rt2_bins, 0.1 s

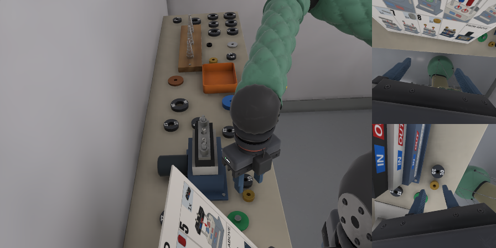R 646 -39 57, 0 0 -100, -79 -61 0, 42. L 553 264 233, 0 0 -100, 0 -100 0, 110. Camera 666 402 633, 18 -72 -67, -98 -17 -8

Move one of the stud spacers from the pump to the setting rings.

0 132 124 145 128 128 123 165 128 128 128 128 128 128 0
